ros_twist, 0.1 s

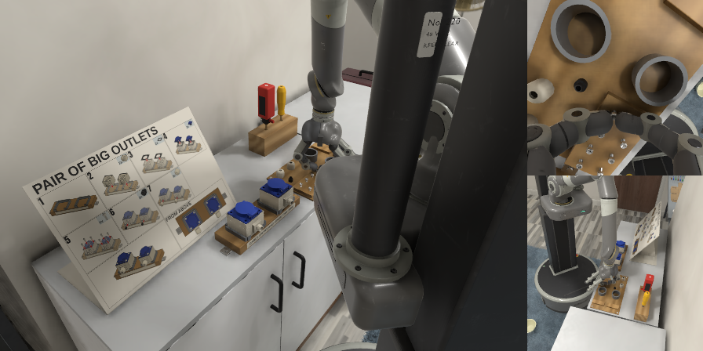R 579 80 27, 0 0 -100, -29 -96 0, 2, tips 0 -15 158, 30 122 159, 0 10 160, -30 123 159. Base. Camera -335 336 674, 81 -8 -58, -10 -99 -1

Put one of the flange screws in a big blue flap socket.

twist: {linear: {x: -0.036, y: 0.033, z: 0.143}, angular: {x: 0.00, y: 0.00, z: 0.00}}
gripper: {position: 0.000}
thumb: {thumb_x: 0.000, thumb_y: 0.016, thumb_z: -0.003}
index: {index_x: 0.000, index_y: -0.024, index_z: 0.016}
middle: {middle_x: 0.000, middle_y: -0.014, middle_z: -0.005}
ring: {ring_x: 0.000, ring_y: -0.023, ring_z: 0.017}
cmd_vel: {linear: {x: 0.000, y: 0.000}, angular: {z: 0.00}}
